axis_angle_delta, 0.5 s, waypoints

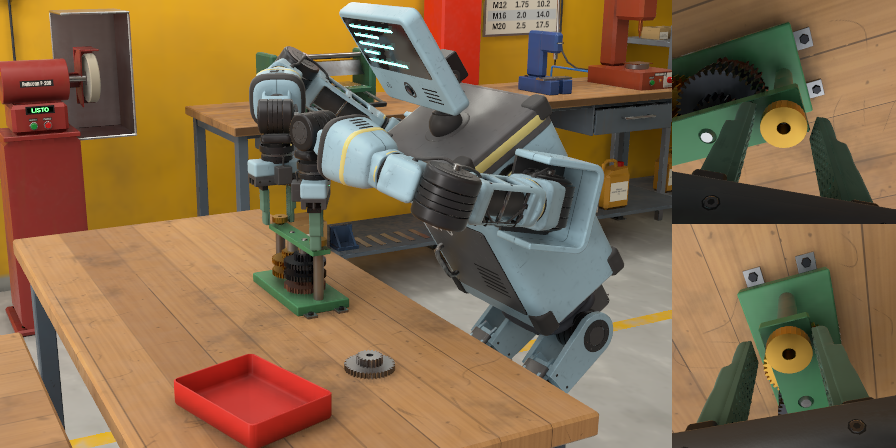R 481 -92 139, 0 1 -100, -100 4 0, 42. L 481 92 139, -1 0 -100, 50 86 0, 42. Base. Camera 1207 1626 643, -43 -86 -27, -89 45 0

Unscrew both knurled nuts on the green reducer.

right position: 0.0 0.0 0.0; rotation: -0.05 -0.03 1.00 2.5; gripper: 0.0
left position: 0.0 0.0 0.1; rotation: -0.02 -0.03 1.00 2.1; gripper: 0.0
